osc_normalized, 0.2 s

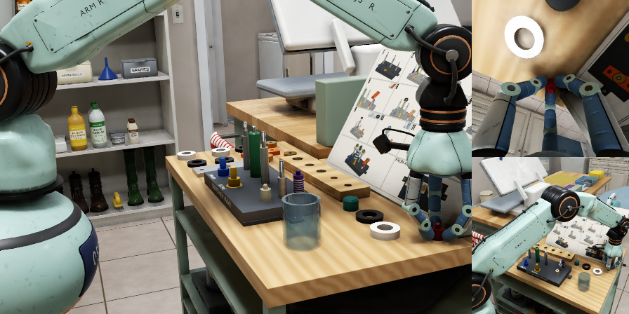R 579 -221 16, 0 0 -100, 99 12 0, 14, tips 0 -15 147, 14 7 147, -13 8 148. Base. Camera 174 -890 340, 16 95 -26, 98 -19 -5

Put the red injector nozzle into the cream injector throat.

[0.000, 0.000, 0.000, 0.000, 0.000, 0.000, 1.00, 0.000, 0.081, -0.042, -0.095, -0.053, -0.063, 0.090, -0.054, -0.058, 0.000, 0.000, 0.000]
